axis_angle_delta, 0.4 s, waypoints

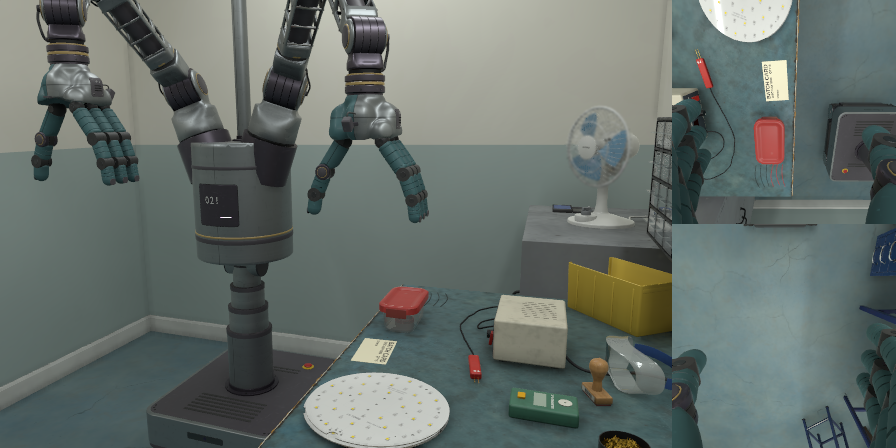R 753 26 1160, 0 0 -100, 0 100 0, 202, tips 0 -119 232, 37 116 235, 0 116 235, -37 116 235. L 592 654 1082, 0 0 -100, 0 -100 0, 202, tips 0 120 232, 37 -117 234, 0 -117 234, -37 -117 234. Camera 1697 1012 1257, -92 -35 -18, -36 93 -1

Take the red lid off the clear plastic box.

right position: 0.0 0.0 -10.9
left position: -0.1 0.0 -10.9
